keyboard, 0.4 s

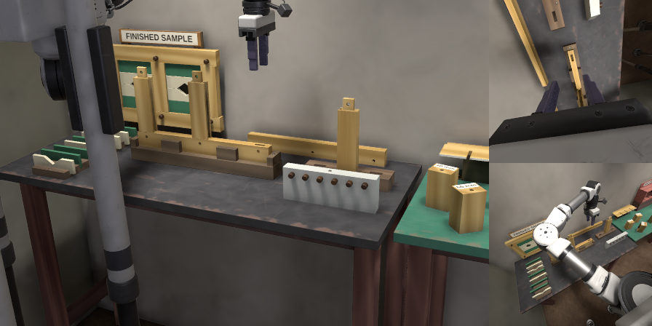R 20 334 1505, 0 100 0, -45 0 -89, 46. Base. Camera 630, -2 37 93, 100 4 0

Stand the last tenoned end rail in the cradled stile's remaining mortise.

> d82 f12 s33
